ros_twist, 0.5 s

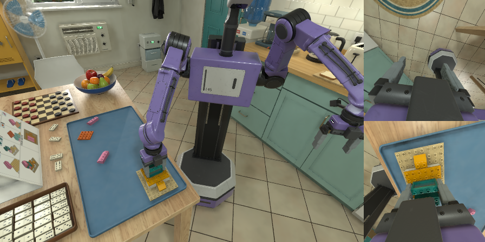R 543 -234 66, 0 0 -100, 66 -75 0, 63. L 441 408 241, 0 0 -100, 0 -100 0, 94. Base. Camera 1012 -56 720, -78 -12 -62, -18 98 3

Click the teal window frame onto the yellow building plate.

right_twist: {linear: {x: 0.001, y: -0.001, z: 0.016}, angular: {x: 0.00, y: 0.00, z: 0.00}}
right_gripper: {position: 0.078}
left_twist: {linear: {x: 0.000, y: 0.000, z: 0.000}, angular: {x: 0.00, y: 0.00, z: 0.00}}
left_gripper: {position: 0.094}
cmd_vel: {linear: {x: 0.000, y: 0.000}, angular: {z: 0.000}}
